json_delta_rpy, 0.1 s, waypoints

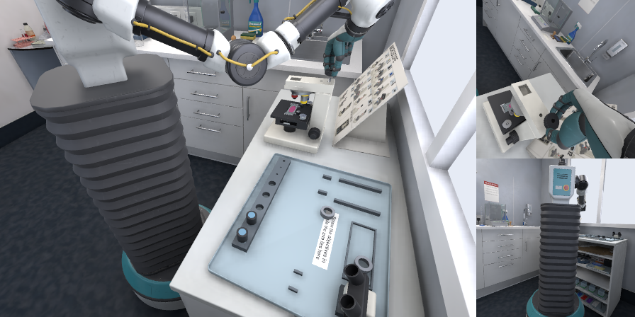R 599 -240 1098, 0 0 -100, 36 93 0, 25, tips 15 26 124, 23 66 125, 6 64 126, -10 43 56, -22 41 51. Base. Camera 39 -802 1382, 30 70 -65, 91 -41 -3

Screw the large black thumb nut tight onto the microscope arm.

{"arm": {"position": {"x": 1.6, "y": 1.3, "z": -0.9}, "rotation": {"roll": -1.9, "pitch": -1.5, "yaw": 0.0}, "grip": 0.10, "thumb": {"thumb_x": 0.7, "thumb_y": 13.0, "thumb_z": -3.0}, "index": {"index_x": -1.0, "index_y": -6.4, "index_z": -1.1}, "middle": {"middle_x": -0.1, "middle_y": -5.8, "middle_z": -1.9}, "ring": {"ring_x": -0.2, "ring_y": 0.3, "ring_z": -0.3}, "little": {"little_x": 0.7, "little_y": -0.8, "little_z": 0.4}}, "base": {"forward": -0.2, "left": -0.5, "turn_left": 0.0}}
